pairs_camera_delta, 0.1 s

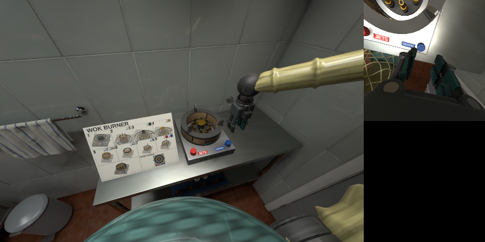R 277 25 624, 9 69 71, 96 -25 12, 44. Base. Camera 679, 0 -72 -69

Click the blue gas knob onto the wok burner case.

done
